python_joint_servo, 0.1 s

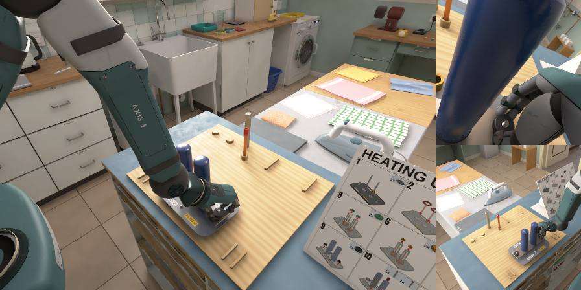R joints 15 32 137 -27 17, 491 -86 58, 9 16 -98, 88 -47 0, 19, tips 11 27 124, 25 58 125, 6 63 125. Torso joints 709. Base. Camera 204 -392 592, 55 58 -60, 72 -69 -2
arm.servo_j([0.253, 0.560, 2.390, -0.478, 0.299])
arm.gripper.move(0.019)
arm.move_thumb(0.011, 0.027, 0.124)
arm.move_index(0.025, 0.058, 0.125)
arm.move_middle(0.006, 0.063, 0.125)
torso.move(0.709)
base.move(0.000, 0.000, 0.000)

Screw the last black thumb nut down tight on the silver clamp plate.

arm.servo_j([0.270, 0.577, 2.423, -0.564, 0.478])
arm.gripper.move(0.004)
arm.move_thumb(0.020, 0.054, 0.115)
arm.move_index(0.022, 0.048, 0.120)
arm.move_middle(0.005, 0.047, 0.118)
base.move(0.000, 0.000, -0.001)
